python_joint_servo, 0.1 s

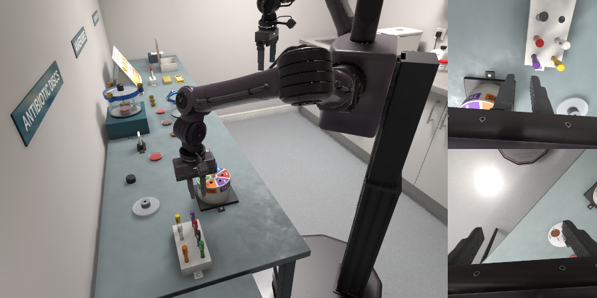R joints 147 19 -104 105 -84 53 171, 374 -38 394, 0 0 -100, 0 100 0, 110. L joints -5 115 -12 107 -67 20 64, 378 489 153, 0 -1 -100, 71 71 -1, 21. Torso joints 790. Base. Camera -10 1006 695, 42 -74 -53, -88 -47 -4
right.servo_j([2.568, 0.338, -1.814, 1.824, -1.462, 0.930, 2.990])
right.gripper.move(0.110)
left.servo_j([-0.080, 2.010, -0.201, 1.860, -1.163, 0.346, 1.118])
left.gripper.move(0.021)
torso.move(0.790)
base.move(0.000, 0.000, 0.000)

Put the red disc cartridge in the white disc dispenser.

right.servo_j([2.570, 0.336, -1.816, 1.821, -1.464, 0.932, 2.986])
left.servo_j([-0.062, 1.989, -0.325, 1.776, -1.102, 0.332, 1.014])
torso.move(0.789)
